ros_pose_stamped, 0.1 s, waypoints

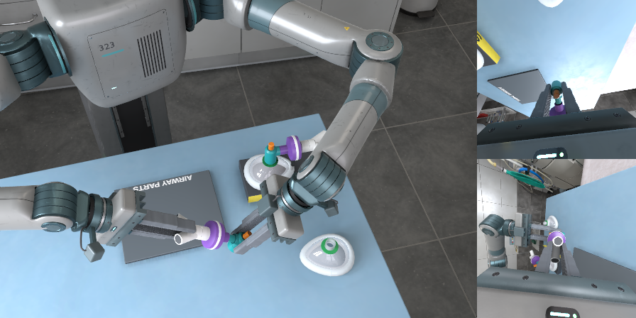R 567 -89 187, 28 77 -58, -20 -54 -82, 21. L 605 13 104, -20 -55 -81, 94 -34 0, 26. Camera 1058 -241 1145, -50 28 -82, 49 87 0
right_pose: {position: {x: 0.5672, y: -0.0887, z: 0.1874}, orientation: {x: -0.874, y: 0.154, z: -0.081, w: 0.453}}
right_gripper: {position: 0.0208}
left_pose: {position: {x: 0.6049, y: 0.0135, z: 0.1040}, orientation: {x: 0.780, y: 0.546, z: -0.250, w: 0.176}}
left_gripper: {position: 0.0264}

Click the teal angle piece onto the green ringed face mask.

right_pose: {position: {x: 0.5746, y: -0.0756, z: 0.1774}, orientation: {x: -0.874, y: 0.157, z: -0.080, w: 0.453}}
right_gripper: {position: 0.0001}
left_pose: {position: {x: 0.6048, y: 0.0139, z: 0.1039}, orientation: {x: 0.782, y: 0.544, z: -0.250, w: 0.174}}
left_gripper: {position: 0.0000}
